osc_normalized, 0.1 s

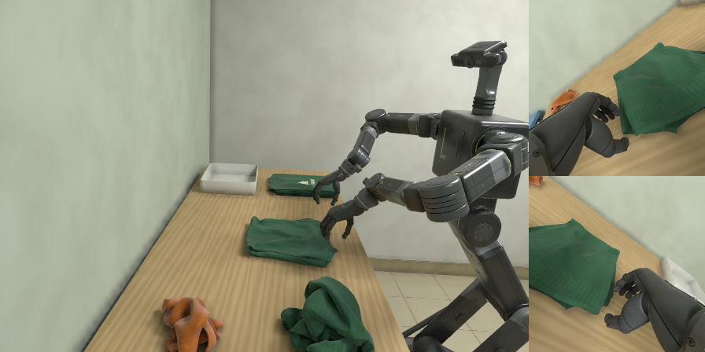R 449 -201 115, 8 8 -99, 100 -1 8, 44, tips 15 18 125, 21 77 126, 4 78 125, -13 78 122, -27 80 109. L 449 109 115, 7 -9 -99, -100 1 -7, 44, tips 15 -18 125, 21 -77 125, 4 -78 125, -13 -78 121, -28 -80 109. Base. Camera 669 1338 678, 2 -96 -29, -100 -4 5

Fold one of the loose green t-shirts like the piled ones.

[-0.012, 0.055, -0.077, 0.000, 0.000, 0.000, 0.12, 0.000, -0.019, 0.000, 0.000, 0.000, 0.000, 0.000, 0.000, 0.000, 0.000, 0.000, 0.000, 0.000, 0.000, 0.000, -0.008, -0.053, -0.076, 0.009, -0.016, -0.002, 0.13, -0.004, 0.023, 0.000, 0.000, -0.007, 0.000, 0.000, 0.000, 0.000, 0.000, 0.000, 0.000, 0.000, 0.000, 0.000, 0.000, 0.000, 0.000]
